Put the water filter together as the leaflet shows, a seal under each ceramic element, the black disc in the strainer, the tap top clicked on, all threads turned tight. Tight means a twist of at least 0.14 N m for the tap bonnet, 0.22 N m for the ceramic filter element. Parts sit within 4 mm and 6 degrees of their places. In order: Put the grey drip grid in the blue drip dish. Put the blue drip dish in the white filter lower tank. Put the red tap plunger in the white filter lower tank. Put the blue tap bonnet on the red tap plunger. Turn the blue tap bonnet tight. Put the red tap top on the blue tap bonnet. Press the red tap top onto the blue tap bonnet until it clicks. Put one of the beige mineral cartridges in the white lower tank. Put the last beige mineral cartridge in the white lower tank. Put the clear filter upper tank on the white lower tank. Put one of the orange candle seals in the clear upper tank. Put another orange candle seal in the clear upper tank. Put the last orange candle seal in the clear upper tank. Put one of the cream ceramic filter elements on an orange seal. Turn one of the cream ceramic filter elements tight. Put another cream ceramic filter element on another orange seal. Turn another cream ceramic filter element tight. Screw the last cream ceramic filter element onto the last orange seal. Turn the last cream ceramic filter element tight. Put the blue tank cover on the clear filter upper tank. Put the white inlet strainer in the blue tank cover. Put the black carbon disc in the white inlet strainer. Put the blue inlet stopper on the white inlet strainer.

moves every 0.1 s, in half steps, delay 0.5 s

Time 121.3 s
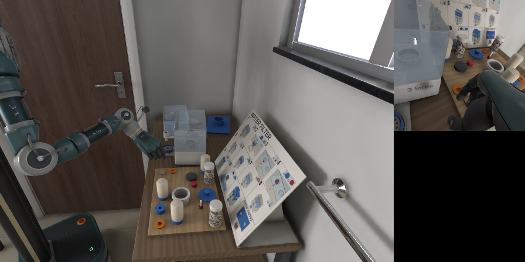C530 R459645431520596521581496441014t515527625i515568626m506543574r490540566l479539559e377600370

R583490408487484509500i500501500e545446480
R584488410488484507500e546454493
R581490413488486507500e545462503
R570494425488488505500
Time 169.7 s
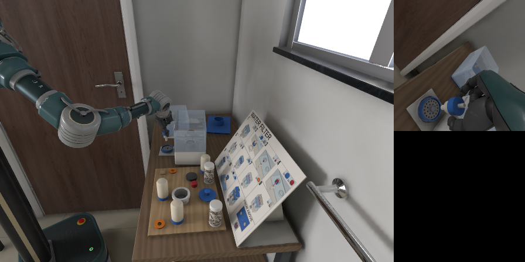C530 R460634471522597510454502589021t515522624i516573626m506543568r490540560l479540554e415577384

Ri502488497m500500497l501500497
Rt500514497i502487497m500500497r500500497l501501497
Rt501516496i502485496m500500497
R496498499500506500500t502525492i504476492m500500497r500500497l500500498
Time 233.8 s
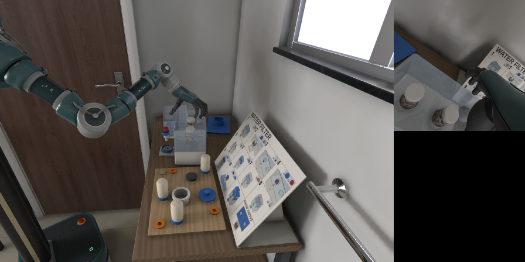C530 R488609464501600500600499500096t515465608i521626609m503626610r487622610l468607600e413584400

R478500560500496500500t500511508i500488509m500488509r500487509l501490507
R470500583498496499500t501508505i500487508m500488508r500487508l500490507
R462502601498496499500t501505503i500487507m500488507r500487506l500490507
R459502613500494500500t500504502i500489506m500488505r500488504l500491505
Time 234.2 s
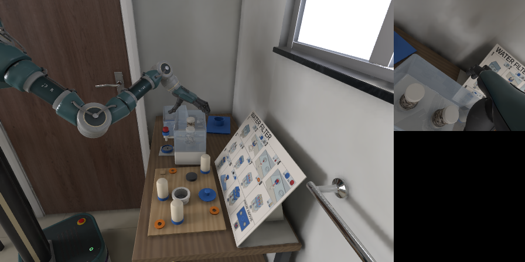C530 R487609465501600500600499500096t515467609i521626610m504627611r487626609l471616593e413584401

R458502617500494500500t500504503i500490504m500488503r500489502e496486586
R458502617500494500500t500507504i500490502m500490501l500501500
R458502617500494500500t500508504m500494500r500496500l500500501
R458504617501494498500t500510504r500498500
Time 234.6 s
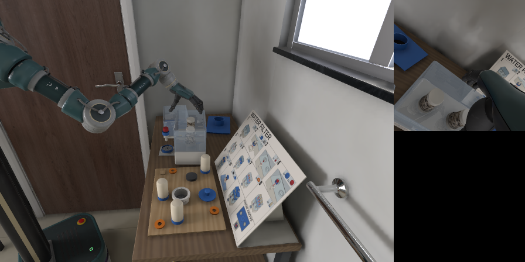C530 R482609482501600499600499503096t515479618i521610621m504611623r488610620l472604602e413584414

R459506611501494498500t500502500
R463510600500494500500t500506502i500496501m500498501
R471520579500496500500t500501500i500501500m500500501
R477532556501496498500t500506501i500501500m499500500
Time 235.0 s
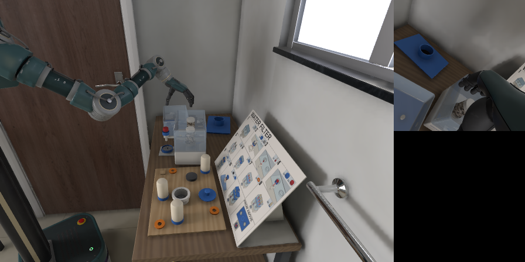C530 R474610507500600499600500507096t515486622i521597625m504598625r488599622l472601604e410581433

R486542535t500504501i500499500m500499499
R489546522t500502500i500501500m500500499e494486521
R492548514t500504501i500498500m500499500e500486513
R496548505500500500500t500501499i500502499m500501500e500488508
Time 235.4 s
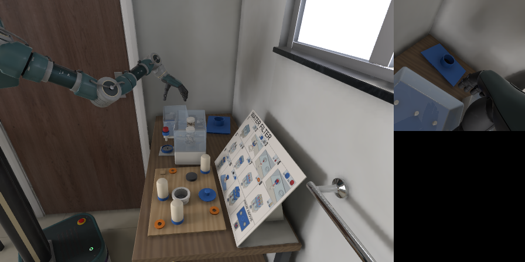C530 R466613528500600499599500511089t515492624i521595626m504597626r488598622l472596606e405575450

R496542501i500501500e498494508
R496528499e498494506
R496514499
hold
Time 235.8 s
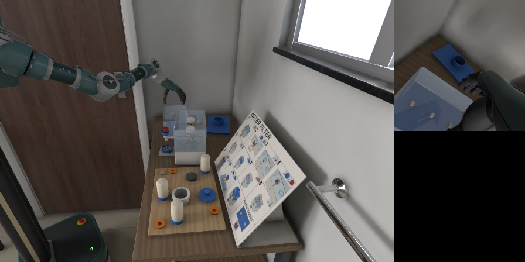C530 R464623533501600499599499512085t515496625i521596626m504597625r488598622l472596606e403573454

hold
hold
R496516499
R496532499e497490512
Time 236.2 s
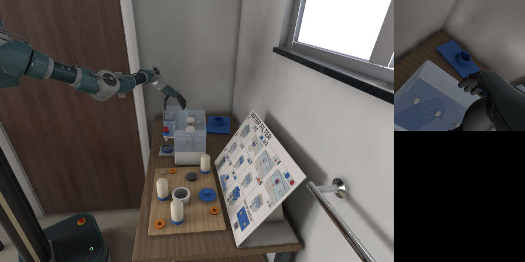C530 R464630534501600499599500512086t515497624i521598626m504597625r488598622l472596606e403572455

R494544500e496486515
R496544499e492486521
R496540499e487488523
R498524499t500498501i500502500m500502501r500502500l500503499e487488523
R496510499t500492499i500507499m500508500r500507500l500507496e491490516
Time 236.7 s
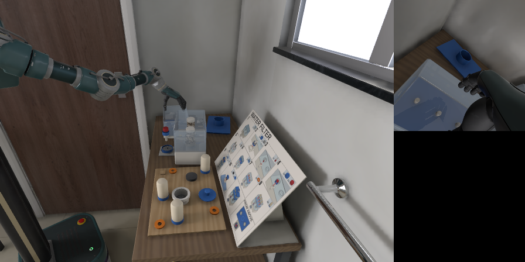C530 R464633534500600499599500513086t515496624i521597626m504597625r488598622l472596606e402572456

Rt500488497i500512496m500513498r500512498l500509495e498492508
Rt500481492i500515493m500516494r500515495l500511493
R496498499t500476487i500517490m500518490r500516491l500513491
Rt504471483m500521489
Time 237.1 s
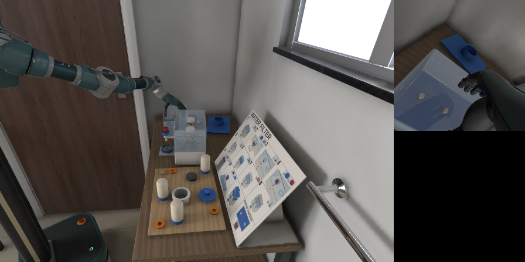C530 R465642534501600499599500512087t515496624i521598626m504598625r488598622l472597606e401570460

Rt499468480i500510493m500523488r500511493l499508493
Rt500464477i499509494m499524489r500511494l499505496
Rt501460475i499510494m499527487r499512493
Rt503463479i499509495m499523490r499510494
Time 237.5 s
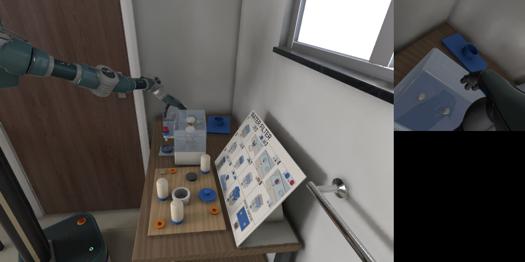C530 R465642534500600499599500512096t514493623i521612620m504604623r488611618l472610598e401569460

Rt504472488i500506498m499516495r499507497
Rt504480492i499500500m499511497r499505498
Rt504490496i499495502m499507498
Rt503496498i499492503m499505498e504488501
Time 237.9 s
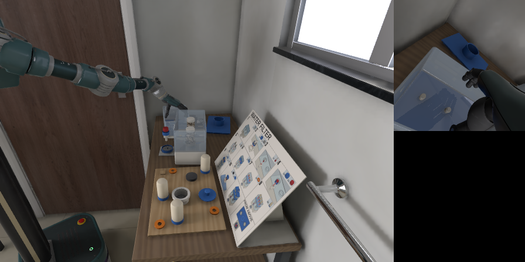C530 R465642534501600499599500512096t511497624i521616617m505608619r488617614l471618592e401569460

R494492498t502491498i500497502m499508498
R497482497t502484496i500502499m499510497
R494468498t502479494i500505498m499511497e518490487
R496446499t502476493i500505498e528482477
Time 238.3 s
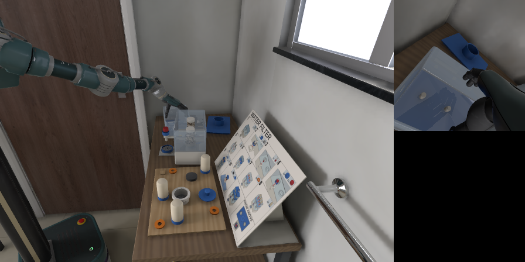C530 R465642534501600499599500513096t513499624i521615617m505609619r488618614l472617592e401569460

R496422499t502475492i500505498m499512496e534478477
R496402499t502474492e536472477
R496392499i501505498m499514496e533466480
R498386499t502476491e529460488
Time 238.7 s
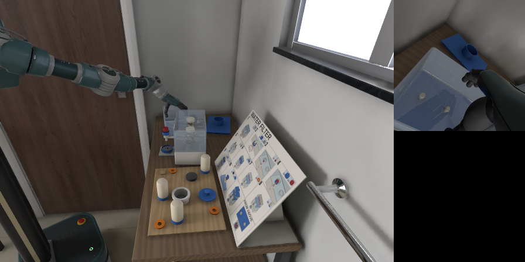C530 R464639534501600499599500512093t513503624i521614617m505608620r488617614l472617592e404568458

R498386499i501506497e524456495
R499386498t501477491m499514495e522452496
R501390490
R510402465500502500500
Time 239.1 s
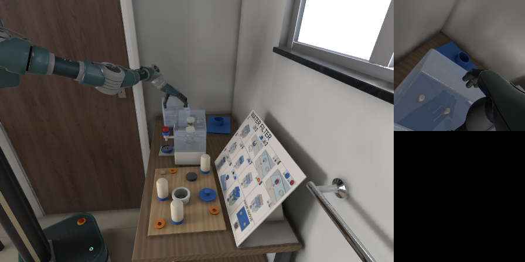C530 R464618534501600499599499512096t514497623i520615618m505607620r488617615l472617592e412563451

R520420439500504500500
R528448417500504500500
R534474404500506500500
R536494398498506501500
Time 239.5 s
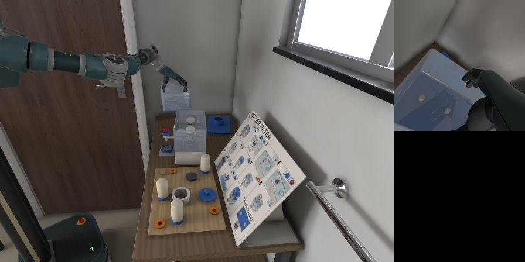C530 R465598533501600499599499512096t514495623i521615617m505608620r488617615l472617592e418554448

R535502400498506499500
R533508399500506500500
R533514399500506500500
R535518402498506499500
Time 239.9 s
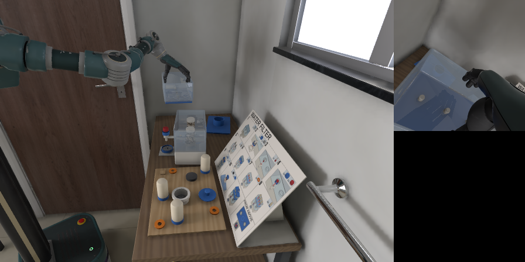C530 R471587517501600500600499509096t514495623i521615617m505608620r488617614l472617592e425552434

R534520406498506499500
R528518417500506500500
R523514430500504500500
R514508452
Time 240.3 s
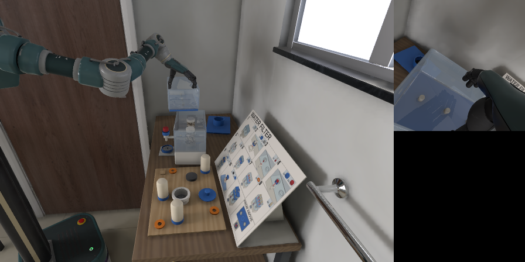C530 R479589495500600500600500504096t514495623i521615617m505608620r488617614l472617592e429555415

R509504469498502499500e500492477
R504500487
hold
hold
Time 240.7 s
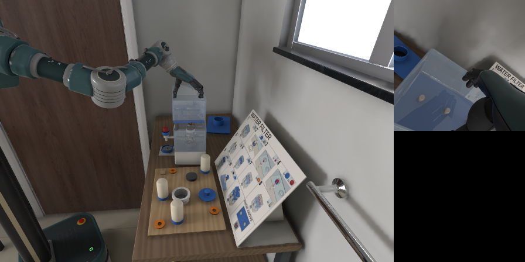C530 R486594476500600499600500501096t514495623i521615617m505608620r488617614l471617592e428557401

hold
R496496499500502500500
R496498501503508497500
R495500503504514493500
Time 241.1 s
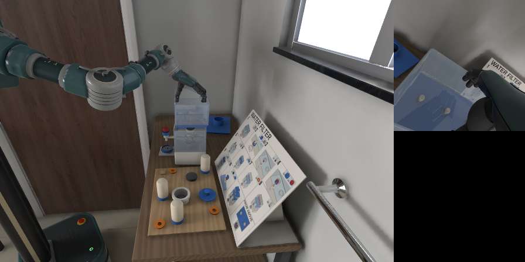C530 R488595473500600499600500500096t514495623i521615617m505608620r488617614l472617592e428556397

R495502503504512495500
R495504503
R496506501
R496508499
R498508499
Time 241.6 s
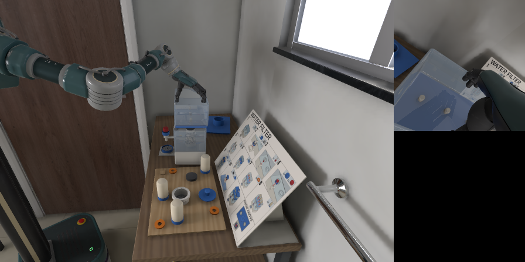C530 R488595473502600500600498496096t514495623i521615617m505608620r488617614l472617592e428557398

R498508501
R496508501
R496506501
R496502499
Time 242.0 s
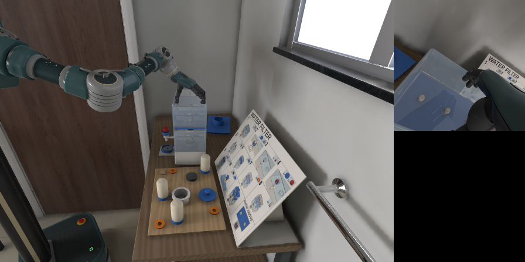C530 R487597473503600501600497492096t514495623i521615617m505608620r488617614l472617592e428558398

hold
hold
Rt501487496i500495504m499500503r500490507l500487510
Rt501499500i500489506m499497504
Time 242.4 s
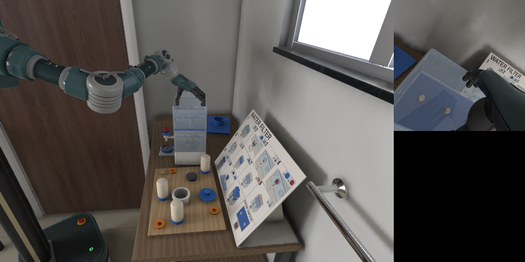C530 R488599474504600501600497492096t514496623i521615617m505608620r488617614l472617592e427559398

Rt502513502i500483507m499493504
Rt502520503i500481506m500492503r500494502l500497502
Rt501522501i500484504m500489502r500494501l500499501
R496500501t501521501i500484504m500488501r500493500l500497501
Rt499473496i500506499m500502499r500498500l500498501
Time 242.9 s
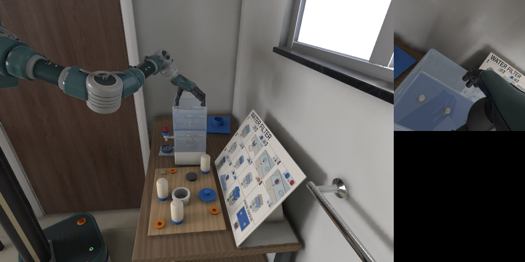C530 R488599473504600501600496492096t514494623i521613619m504606622r488614618l472610598e427559398

Rt499472498m500506499r500497500l500501500
Rt499480498i500509497m500504499r500495500l500499501
Rt500497500i500504499m500503500r500498500l500499501
R496490501
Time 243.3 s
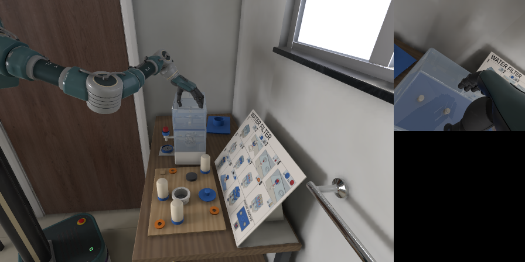C530 R487600473503600501600497492058t516518625i521589627m504593626r488603622l472601604e427560398

R498478501
R498460499
R498446499
R496442493
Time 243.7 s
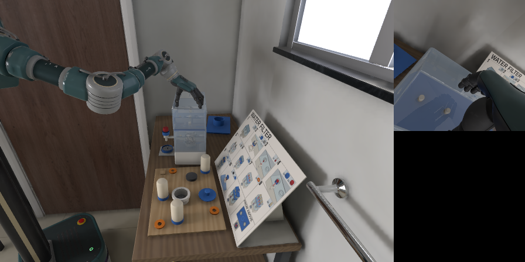C530 R487600473503600501600497492088t515495624i521598625m504598625r488598621l472599605e427560398

R494448484
R492466477
R492480479
R493492488
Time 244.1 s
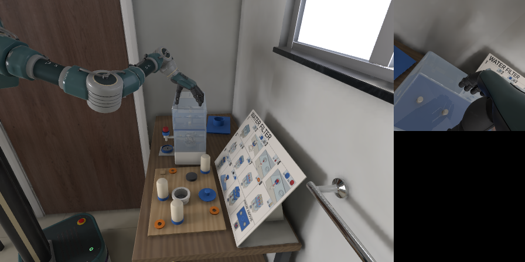C530 R488594473503600501600497492090t515494625i521599625m504600625r488600622l472599605e428557398

hold
hold
R498498499
Ri500501500m500497500
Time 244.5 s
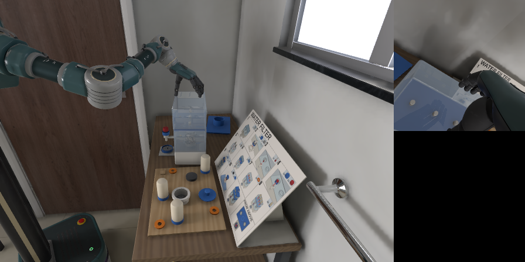C530 R487585470503600501600497492090t515495625i521599625m504600625r488600621l472599605e429554395

Rt500498499i498502500m500478496r500488500l500498501
R496498501t500495499i496504499m501458481r500464491l502475504
Rt500494499i495505499m502452460r502444464l506447490
Rt500495499m502467456r502455450l507444462
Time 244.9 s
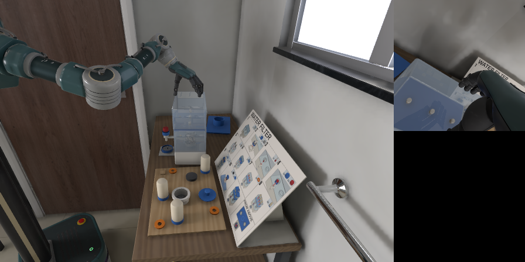C530 R487585469503600501600497492090t515495625i521599625m504600625r488600621l472599605e429554394

Rr502478459l504467454
Rr501496481l500494467
Rm500500496l500501488
Rt500501500i499494501m500500498r500501496l501501495
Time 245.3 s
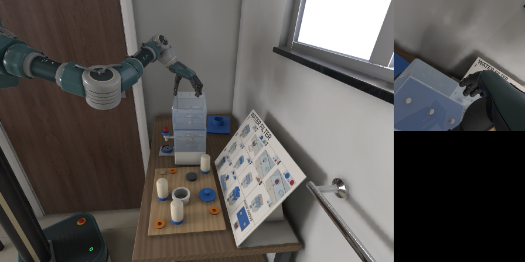C530 R487585469503600501600497492078t515491624i518602625m505566614r488574617l473583610e429554394

R497488497t500506502i499488502r500501496
R496476491500502500500t500511501i500485498
R490476462500506500500t500514501i500487494
R484486427500510500500t500511498i500488487
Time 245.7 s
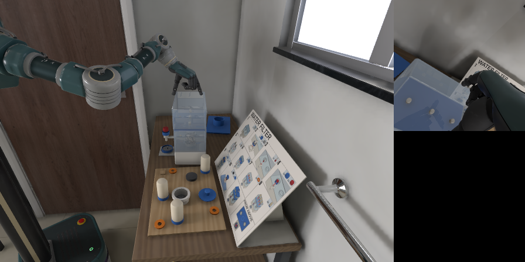C530 R487585469503600501600497492072t515488623i516606624m506543576r490539570l478538563e429554394

R478494398500514500500t500509493i501488485e481486413
R474498382499518502500t500510486i500496492e473480400
R471502377499520502500t501511485i501497495e465476398
R473506380499518502500t500508492i500500499e458472400
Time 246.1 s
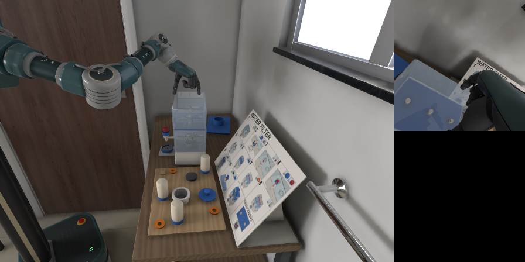C530 R486582467503600501600497491056t515496625i515590624m506543575r490540566l479539560e429553392

R474516382499518502500t500506501i502492496m500500498r500500498l500501498e451464403
R474528382498518501500t500500499i500499499m500500499r500500499l500500499
R475544386498516501500t500504497i501496498l500500499
R475556393499516502500t499497498i499503501m500500501r500500501l500500501
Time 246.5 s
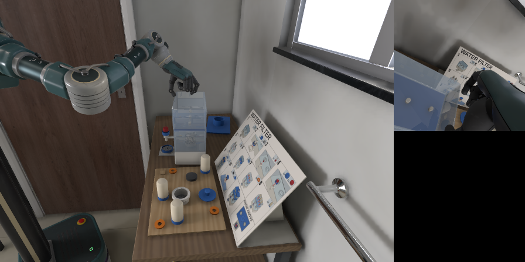C530 R482581441503600501598497478034t516513612i516579610m506543575r490540566l479539560e423549371

R477570400499516502500t500499499i500501501
R479580406499514502500t500499498i499502501
R481588413499512502500i500501500
R480592417499512502500
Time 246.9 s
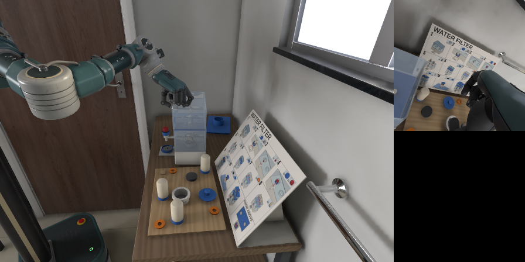C530 R477586419503600500594497467027t516517610i517574607m506543573r490540565l479539559e412541351

R480594419500512500500
R482594420500512500500
R482592420500512500500
R481592422498514499500
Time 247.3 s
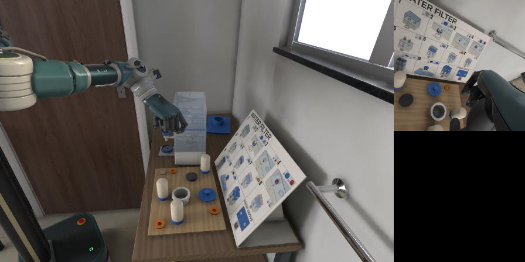C530 R473604396501600500590499457028t516517607i516576608m506543574r490540566l479539560e403531342

R482588426498512499500
R483584437500510500500
R487572452500508500500
R490560470
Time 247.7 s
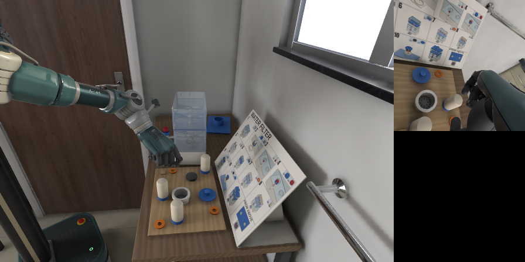C530 R470622381501600500586499450028t516517606i516576608m506543574r490540566l479539560e402529340

R494552484498502499500
R496550493
R497544497
R497534497
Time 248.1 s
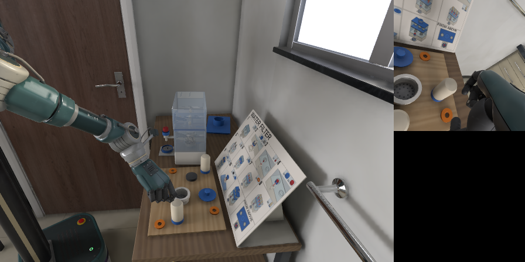C530 R467640366500600499582499443028t516517606i516576608m506543574r490540566l479539560e403535341

R496520499
hold
hold
hold
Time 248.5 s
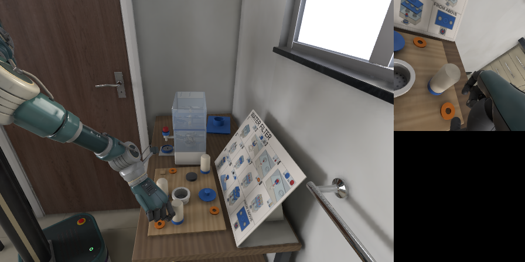C530 R467653362500600499581499442028t516517606i516576608m506543574r490540566l479539560e404542343

R498500501
R499504502
R500506500
R498506499
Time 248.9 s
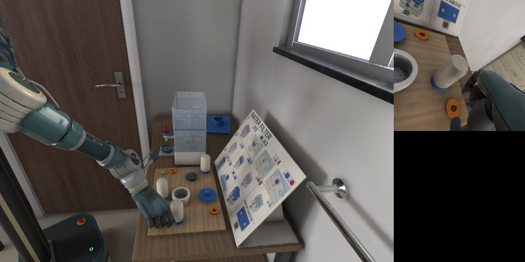C530 R466656362500600499581499442028t516517606i516576608m506543574r490540566l479539560e404544344

R496508501
R496508501
R498508501
R498508501
R498508501
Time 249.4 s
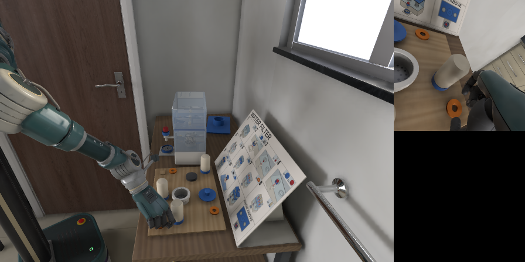C530 R467657362501600499581499442028t516517606i516576608m506543574r490540566l479539560e404545344

R498506499
R498506499
R496508501
R496506501
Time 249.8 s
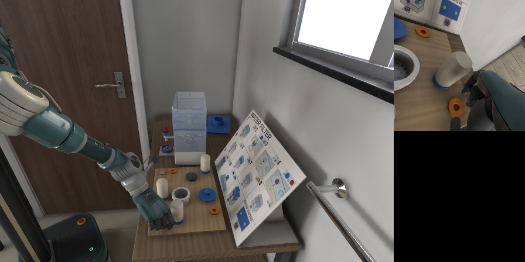C530 R467659362500600499581499442028t516517606i516576608m506543574r490540566l479539560e404547345

hold
R498498499
hold
hold
